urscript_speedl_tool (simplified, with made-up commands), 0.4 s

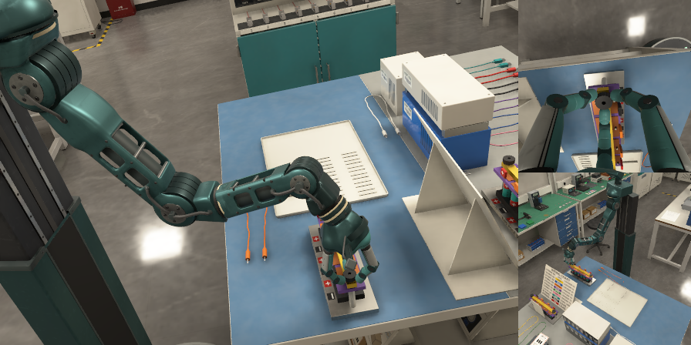R 52 759 688, 0 100 0, -86 1 51, 26, tips 0 -22 153, 17 10 153, -20 12 153. Base. Camera 880, -10 57 82, 98 18 0

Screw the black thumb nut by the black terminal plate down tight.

speedl(in_tool([0.000, 0.001, 0.002, -0.02, 0.00, 1.86]), a=5)
rq_move(243)
set_thumb([0.000, 0.039, -0.017])
set_index([-0.030, -0.018, -0.020])
set_middle([0.044, -0.025, -0.020])
set_base([0.000, 0.000, 0.000])
